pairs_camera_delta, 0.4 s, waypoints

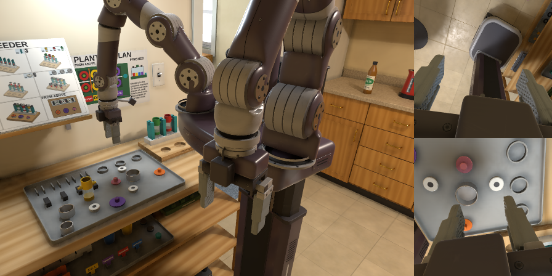R -360 -3 1095, -3 90 43, -65 -35 68, 52. L 42 126 497, -2 91 42, -79 -27 54, 94. Base. Camera 1538, 3 -91 -42

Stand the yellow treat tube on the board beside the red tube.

R: position x=-66 y=+113 z=-99 rotation rx=-0.4 ry=+0.9 rz=+0.4 | L: position x=-1 y=+1 z=-1 rotation rx=+0.1 ry=+0.0 rz=+0.0 | base forward=+0 left=+0 turn_left=+0.0
